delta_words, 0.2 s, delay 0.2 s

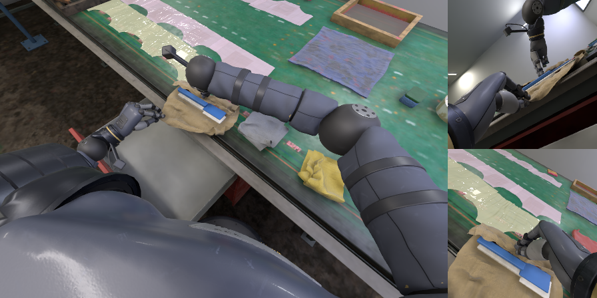R -63 459 458, -28 95 13, 49 2 87, 0, tips 15 40 126, 24 48 125, 7 50 127, -10 40 66, -21 39 59. L -219 494 394, 60 54 59, -39 84 -38, 0, tips 15 -39 125, 25 -47 125, 5 -48 126, -10 -43 56, -22 -41 51. Base. Head 22 62. Camera 1347, 0 88 47, 100 0 0

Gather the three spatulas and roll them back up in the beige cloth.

R up 3 near 1 tipaway 1t502523491i496490496m498488493r500500495l501501496 Lt502476490i495510496m500511493r499500500l501501500
